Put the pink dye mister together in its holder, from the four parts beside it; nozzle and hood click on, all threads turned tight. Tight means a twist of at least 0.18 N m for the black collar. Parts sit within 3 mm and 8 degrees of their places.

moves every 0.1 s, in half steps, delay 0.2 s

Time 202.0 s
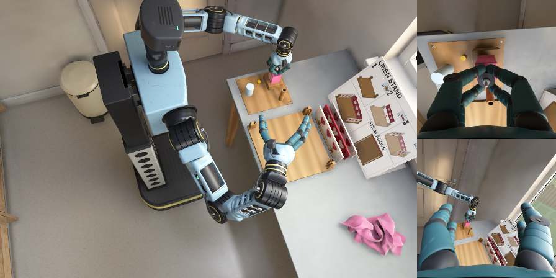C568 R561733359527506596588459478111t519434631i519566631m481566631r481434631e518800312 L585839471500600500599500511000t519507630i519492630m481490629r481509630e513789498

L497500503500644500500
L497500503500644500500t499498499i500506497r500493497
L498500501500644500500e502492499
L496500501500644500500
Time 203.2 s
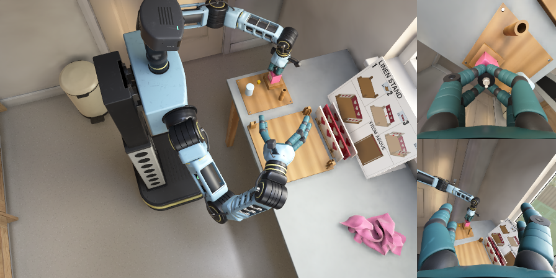C568 R561733359527506596588459478111t519434631i519566631m481566631r481434631e518800312 L585839471500600500433500426000t519506629i519492630m481491629r481509630e514783501

L497500503500620500500t500498499m500504498
L497500503500578500500i500506497r500493497
Li500505498m500503499r500494498
Lt499499500
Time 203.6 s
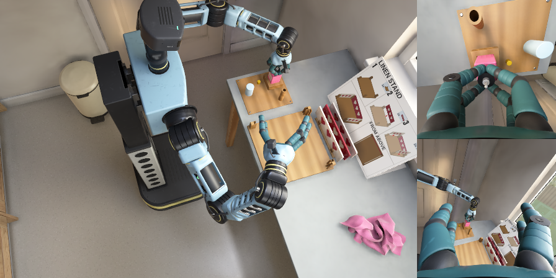C568 R561733359527506596588459478111t519434631i519566631m481566631r481434631e518800312 L585839471500600500400500494000t519507630i519492630m481490629r481509630e515781502

Lt499498499i500506497r500493497
hold
hold
Lt500499500i500506498r500494498
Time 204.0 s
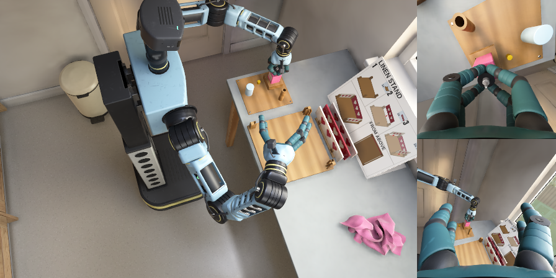C568 R561733359527506596588459478111t519434631i519566631m481566631r481434631e518800312 L585839471500600500401500511000t519507630i519491630m481490630r481509631e515781502

Lt500501500i500502499m500501499r500498498
Lt500506501i500496500m500497501r500504500
Lt500509501i500492501m500494501r500508500
Lt499509501i500492501m500493501r500508501
Li500493501m500493501r500507501
L497498500500494500500i500497501m500497501r500503501
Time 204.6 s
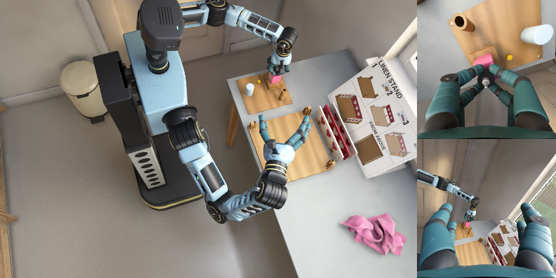C568 R561733359527506596588459478111t519434631i519566631m481566631r481434631e518800312 L585839471500600500401500511011t519514630i519487630m481487630r481513630e515781502

L497498500500456500500i500499500r500501500e499512493
L497498500500412500500
L497498503499380498500
L497498503499364498500
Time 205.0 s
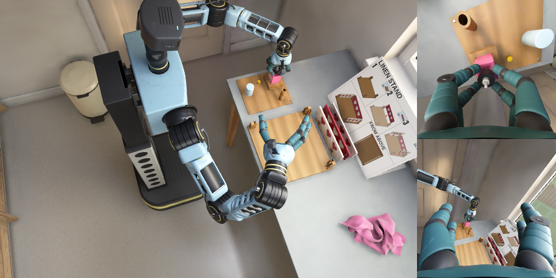C568 R561733359527506596588459478111t519434631i519566631m481566631r481434631e518800312 L585839471500600500400500499019t518517631i519482631m481482631r481517631e515781501

L497498503499358498500
L496498501500356500500
L497498500500356500500
L497498500500356500500
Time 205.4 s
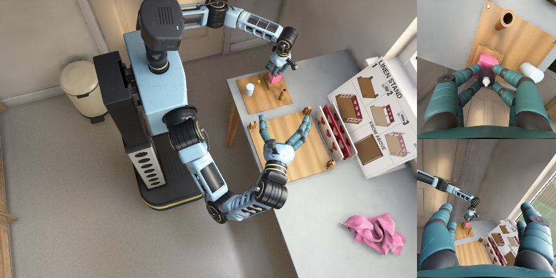C568 R561733359527507596588459478111t519434631i519566631m481566631r481434631e518800312 L585839471501600500427500431018t518517631i519483631m481482631r481517631e514783501

L498498501500356500500
L496498501499356498500
L497500503499356498500
L496500501499356498500
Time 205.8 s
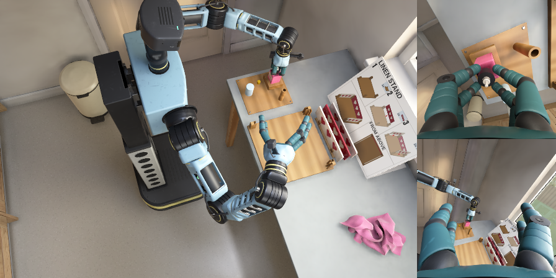C568 R561733359527506596588459478111t519434631i519566631m481566631r481434631e518800312 L585839471500600500499500400018t518517631i519483631m481482631r481517631e514784501

L497498500497356500500e501516489
L497498500498356501500
L497500500498356501500
L497500503500356500500
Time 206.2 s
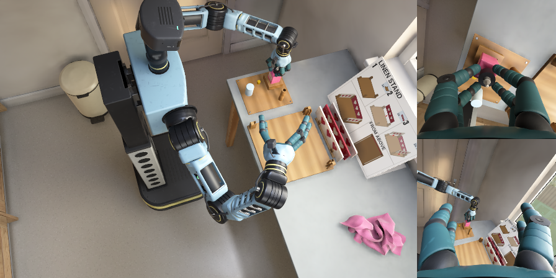C568 R561733359527507596588459478111t519434631i519566631m481566631r481434631e518800312 L585839471501600499572499430018t518517631i519483631m481482631r481517631e514786500

L497500503500356500500
L497498503500356500500
L497498503500356500500
L497498500498356501500e499516483
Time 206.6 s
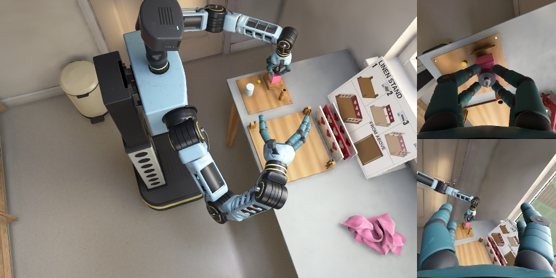C568 R561733359527506596588459478111t519434631i519566631m481566631r481434631e518800312 L585839471501600500600499503018t518517631i519483631m481482631r481517631e513788499

L497500500498356501500
L497500500498354501500
L497500503500354500500
L497500503500356500500
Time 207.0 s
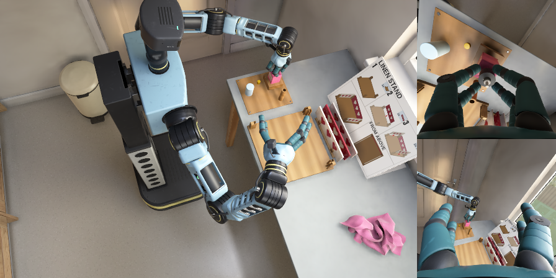C568 R561733359527506596588459478111t519434631i519566631m481566631r481434631e518800312 L585839471500600500567500574018t518517631i519483631m481482631r481517631e513791497

L496498501500356500500
L496500501500356500500
L496500501500356500500e498518481
L498498501499364498500
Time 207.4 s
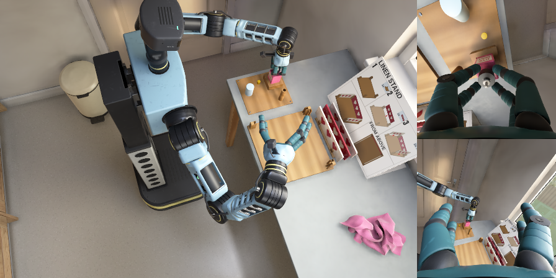C568 R561733359527507596588459478111t519434631i519566631m481566631r481434631e518800312 L585839471500600500502500600018t518517631i519483631m481482631r481517631e513793495

L498498501499400498500
hold
L496500501500476500500
L496500501
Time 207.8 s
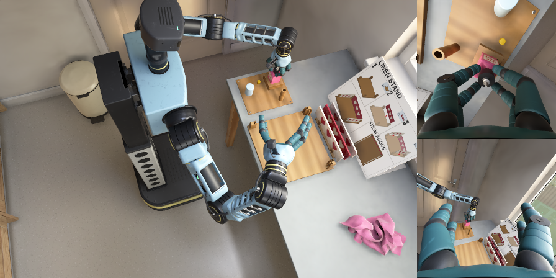C568 R561733359527507596588459478111t519434631i519566631m481566631r481434631e518800312 L585839471501600500431500572018t518517631i519483631m481482631r481517631e512795493

hold
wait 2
Lt500496500i500505500m500506499r500495500
hold
Lt500496500m500505500
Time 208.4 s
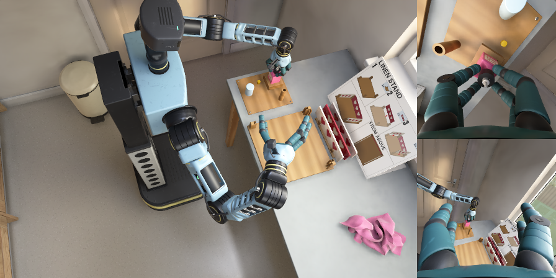C568 R561733359527506596588459478111t519434631i519566631m481566631r481434631e518800312 L585839471500600500427500568018t518517631i519483631m481482631r481517631e512796493

Lt500496500i500504500m500504500r500496500
Lt501496498i500507497m500507497r500493497
Lt501488495i500519491m500519491r500481491
Lt500485492i500524486m500525486r500475486
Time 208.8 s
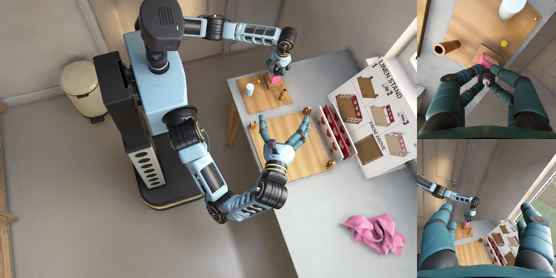C568 R561733359527506596588459478111t519434631i519566631m481566631r481434631e518800312 L585839471500600500427500568009t518513631i519488631m481487631r481513631e512796493

Lt500488494i500520489m500520489r500479489
L498498501500524500500i500519490
L498498501500568500500t499491496i500518491m500516491r500481490
L497500503500606500500m500515492
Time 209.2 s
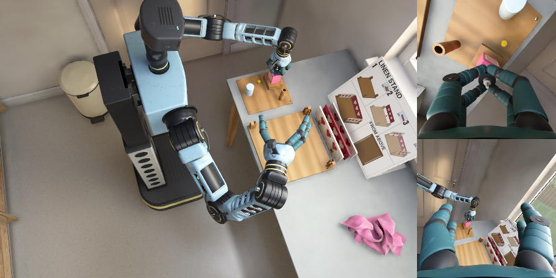C568 R561733359527506596588459478111t519434631i519566631m481566631r481434631e518800312 L585839471500600500427500568000t519507628i519493629m481495628r481508629e512796493

L497500503500630500500t499490495i500519489m500517490r500480488
L497500503500640500500t499489495i500521488m500517490r500479488
L496500501500644500500
L497500503500644500500i500520489m500515491r500481490
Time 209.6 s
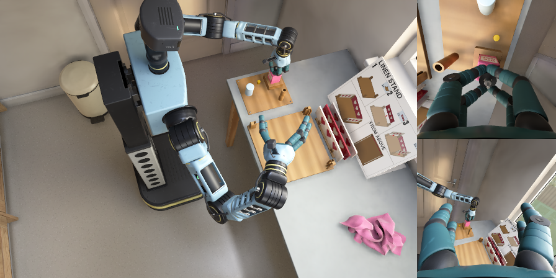C568 R561733359527506596588459478111t519434631i519566631m481566631r481434631e518800312 L585839471500600500466500594000t520507628i519493629m481497627r481506629e513794494

L498500501502644499500t499490496i500519490m500513492r500483491e502488506
L498500501502644499500t499491496i500518491m500512493r500484492
L497498500502644499500t499492497i500517492m500511495r500486493
L497498500500644500500t498493497i500515492m500509495r500487493
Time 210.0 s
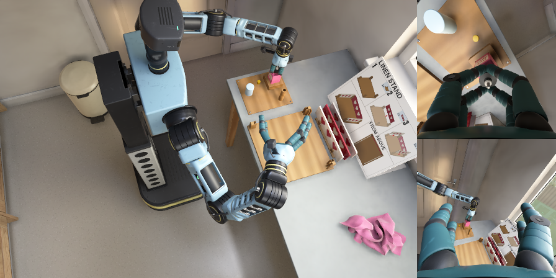C568 R561733359527506596588459478111t519434631i519566631m481566631r481434631e518800312 L585839471500600500544500590000t520506628i519493629m481498627r481505628e513791497

L497500503500644500500t498494498i500514494m500508496r500489494
L497500503500644500500t498495499i500512495m500506497r500490496
L497498503500646500500t499496499i500510496m500505498r500492497
L497498500500646500500t499497499i500509497m500503499r500494498
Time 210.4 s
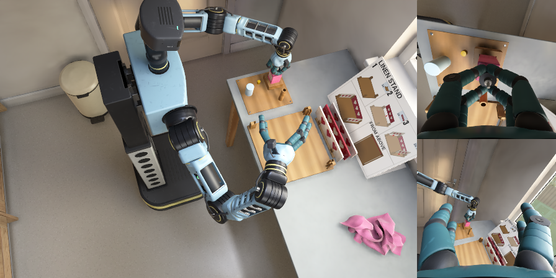C568 R561733359527506596588459478111t519434631i519566631m481566631r481434631e518800312 L585840471500600500595500531000t520507629i519493629m481498628r481505629e513789498

L498500501500646500500t499498499i500506497m500501499r500496498
L498500501499644498500t498499500i500505498m500501500r500497499
L497500503499644498500t498500501i500504499m500499501r500498500e501494504
L496500501500644500500i500503500m500498501r500499500
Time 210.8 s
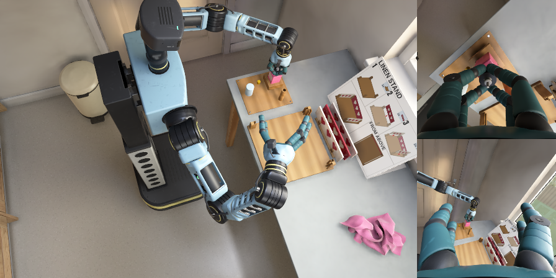C568 R561733359527506596588459478111t519434631i519566631m481566631r481434631e518800312 L585840471500600500588500452000t520507630i519492630m481497629r481506630e514787499

L496500501500644500500t499500500r500500499
L497500500500644500500t499501500i500502499m500498501r500501500
L498500501500646500500i500502499
L497500500500646500500
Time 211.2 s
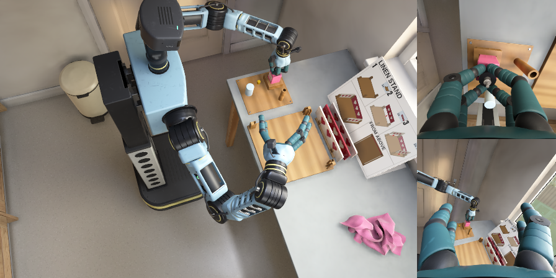C568 R561733359527506596588459478111t519434631i519566631m481566631r481434631e518800312 L585840471500600500527500404000t520508630i519491631m481495630r481506630e514785500

L496500501500644500500m500497501
L496500501500644500500
L497500503500644500500i500501500r500501501
L497502503500644500500
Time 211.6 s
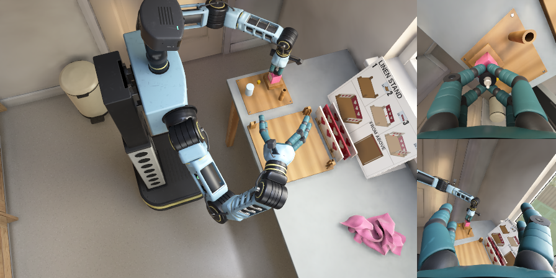C568 R561733359527506596588459478111t519434631i519566631m481566631r481434631e518800312 L585840471500600500448500414001t520508630i519491631m481495630r481507630e514783501

L497502503502646499500t499501501
L497502503502622499500r500501500
L497500503500578500500e503502495
hold
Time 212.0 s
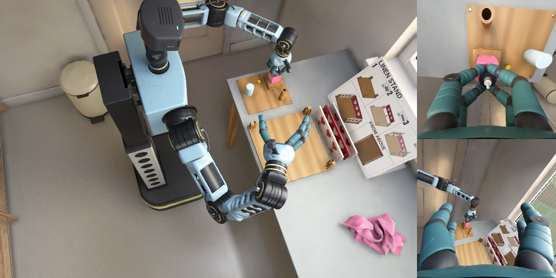C568 R561733359527506596588459478111t519434631i519566631m481566631r481434631e518800312 L585840471501600500402501478001t520508630i519491631m481494630r481507631e514781502

hold
hold
hold
hold
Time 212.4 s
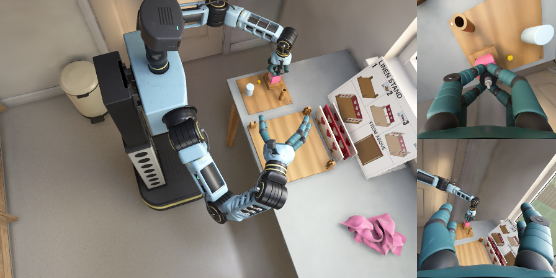C568 R561733359527506596588459478111t519434631i519566631m481566631r481434631e518800312 L585840471500600499401500512001t520508631i519491631m481493630r481508631e514781502

Lt499502500m500499500
Lt499506500i500496500m500494500r500505500
Lt499513501i500488501m500486501r500513501
Lt499517501i500483500m500482501r500518501
Lt499516501r500517501
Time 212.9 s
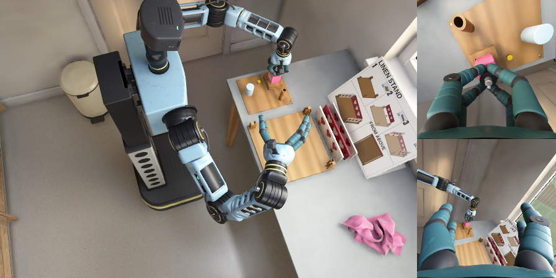C568 R561733359527506596588459478111t519434631i519566631m481566631r481434631e518800312 L585840471500600499401500512002t520509631i519491631m481492630r481508631e514781502

Lm500491500r500512500
L497498500t500503500i500496500r500505500
Li500498500r500501500
L497500500502494499500
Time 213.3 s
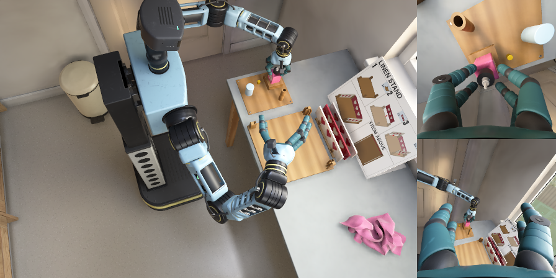C568 R561733359527506596588459478111t519434631i519566631m481566631r481434631e518800312 L585840471500600499401500512034t519526632i519476631m481476631r481525632e514782502

L498500501500456500500
L497500503500412500500
L497498503500376500500
L496498501500362500500
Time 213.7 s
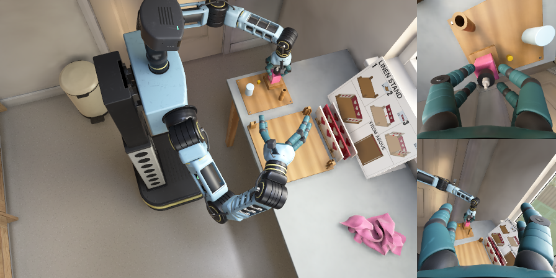C568 R561733359527506596588459478111t519434631i519566631m481566631r481434631e518800312 L585840471500600500400500506038t519527632i519473631m481473631r481527632e514782501

L496498501499356498500
L496500501499354498500
L497500503499354498500
L498500501498354501500e498516488
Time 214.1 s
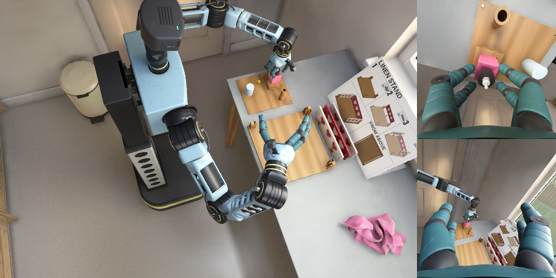C568 R561733359527506596588459478111t519434631i519566631m481566631r481434631e518800312 L585840471500600500415500447038t519527632i519473631m481473631r481527632e514783501

L497498500498354501500
L497498500500354500500
L496498501500354500500
L497498500499354498500
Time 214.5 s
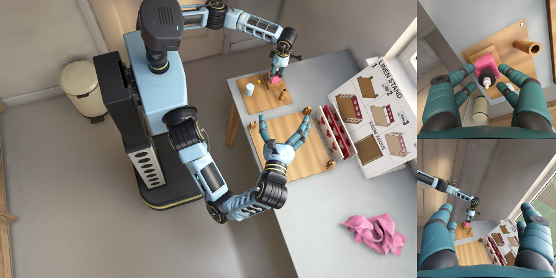C568 R561733359527507596588459478111t519434631i519566631m481566631r481434631e518800312 L585840471500600500481500402038t519527632i519473631m481473631r481527632e514785500

L497500503499352498500
L497500500500352500500
L497500497500354500500
L498500494498354501500
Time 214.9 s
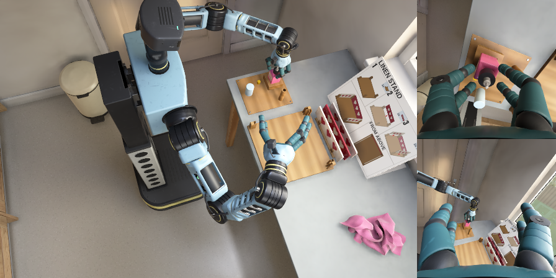C568 R561733359527506596588459478111t519434631i519566631m481566631r481434631e518800312 L585840471501600500558499419038t519527632i519473631m481473631r481527632e514787500

L501500489500354500500
L505500488498354501500e506512469
L511500488500354500500
L515500493500358500500
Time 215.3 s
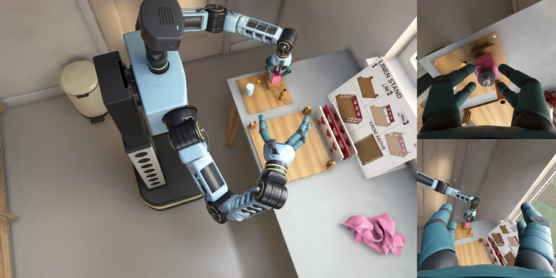C568 R561733359527506596588459478111t519434631i519566631m481566631r481434631e518800312 L585840470500600500600500498038t519527632i519473631m481473631r481527632e514788498

L515500496500380500500
L512500498499410498500
L507500502499446498500
hold
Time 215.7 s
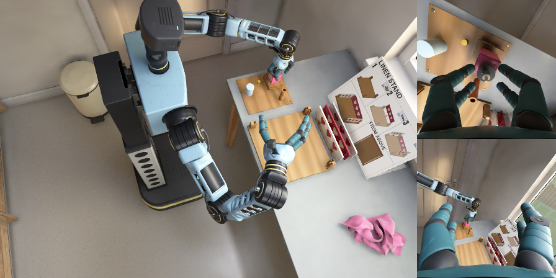C568 R561733359527506596588459478111t519434631i519566631m481566631r481434631e518800312 L588840468500600500573500569038t519527632i519473631m481473631r481527632e515789493

L498498501500490500500
hold
hold
hold
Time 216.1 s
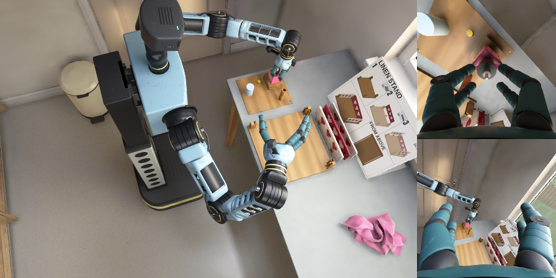C568 R561733359527507596588459478111t519434631i519566631m481566631r481434631e518800312 L589840468500600500555500584038t519527632i519473631m481473631r481527632e516789492

Lt500494500i500505500m500506500r500494500
hold
Lt500494500i500505500r500494500
Lt500494500i500505500m500506500r500494500
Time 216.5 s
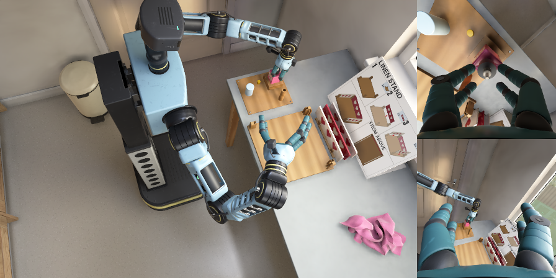C568 R561733359527506596588459478111t519434631i519566631m481566631r481434631e518800312 L589840468500600500554500584033t519525632i519475631m481475631r481525632e516789491

Lt500496500i500505500m500506500r500494500
Lt500499500i500501500m500506500r500494500
Lt500500499m500506499r500494499
Lm500506500r500494500
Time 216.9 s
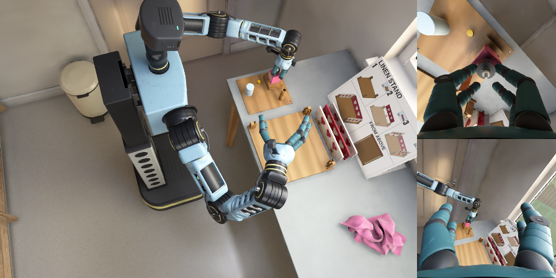C568 R561733359527506596588459478111t519434631i519566631m481566631r481434631e518800312 L589840468500600500554500584027t519521632i519478632m481482631r481518632e516788491

Lm500505500r500494500
Lm500505500r500495500
Lm500505500r500494500
Lm500505500r500494500
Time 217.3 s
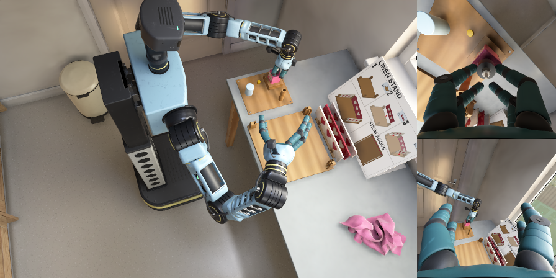C568 R561733359527506596588459478111t519434631i519566631m481566631r481434631e518800312 L589840468500600500554500584028t519521631i519477632m481488631r481511631e516789491

Lm500505500r500495500
Lt500495498i500509497m500507497r500493497
Lt500483494i500526489m500522487r500478486
Lt500473487i500540477m500534473r500465472
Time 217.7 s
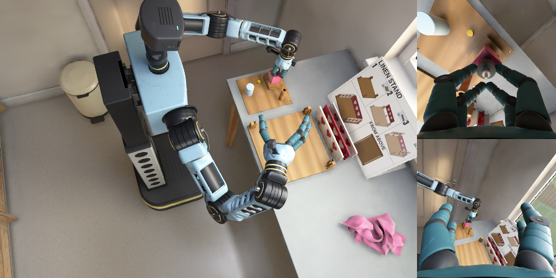C568 R561733359527506596588459478111t519434631i519566631m481566631r481434631e518800312 L589840468500600500554500584028t519521631i519477632m481493631r481506632e516789491

L496498501500508500500t500471485i500543473m500537469r500463468
L493498498500524500500
L491496495500546500500
L489496493500568500500
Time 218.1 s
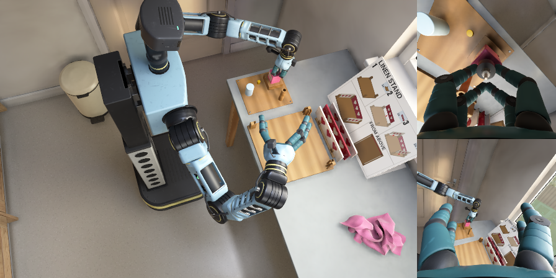C568 R561733359527506596588459478111t519434631i519566631m481566631r481434631e518800312 L589840468500600500556500583022t519518630i519480631m481495630r481504630e516789491

L486498493500582500500
L484498493500590500500
L482498494500594500500
L482498497500594500500
